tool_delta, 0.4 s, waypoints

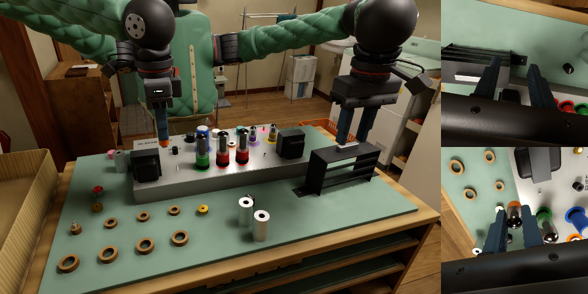R -121 266 508, 0 100 -1, -25 1 97, 19. L 263 260 476, 0 100 0, -97 0 -25, 36. Base. Camera 470, 0 51 86, 100 0 0

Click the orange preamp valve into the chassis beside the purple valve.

R367592490500499500490 L500499500500500500500 B500500500
